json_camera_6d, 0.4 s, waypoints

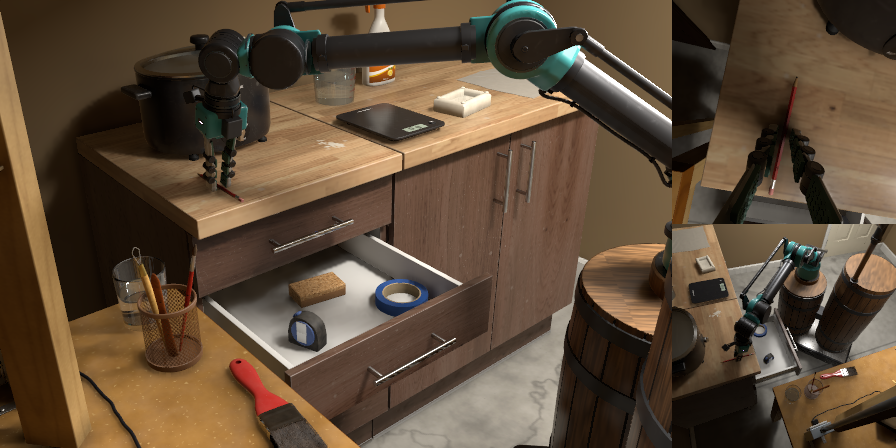R -226 -88 1392, -13 79 60, 78 -29 55, 19. Camera 1441, -2 -89 -45
{"arm": {"position": [-0.226, -0.088, 1.392], "rotation": [-0.611, -0.545, 0.575, 0.781, -0.293, 0.552], "gripper": 0.019}}

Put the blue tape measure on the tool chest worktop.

{"arm": {"position": [-0.219, -0.102, 1.377], "rotation": [-0.632, -0.527, 0.568, 0.764, -0.304, 0.569], "gripper": 0.060}}
